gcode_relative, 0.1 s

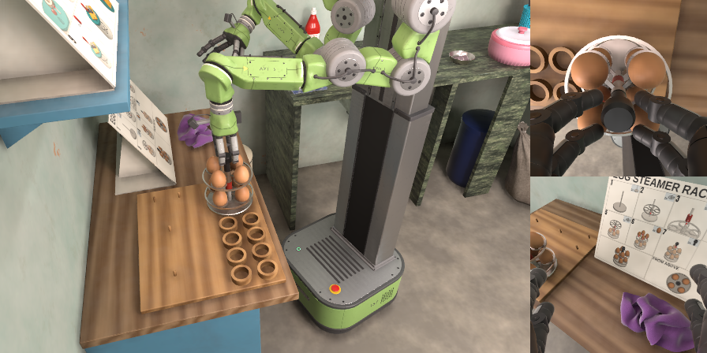R 360 -347 293, 81 21 -55, 25 -97 0, 126, tips 18 -74 147, 18 74 147, -18 74 147, -18 -74 147. L 521 -3 186, -1 0 -100, -29 -96 0, 28, tips 18 22 147, 18 -22 147, -18 -22 146, -18 22 146. Base. Camera 930 852 884, -41 -65 -63, -84 54 -1

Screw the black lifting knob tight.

T2 G91 G1 X0.0 Y0.0 Z0.0 A0.0 B0.0 C3.8 S27.5
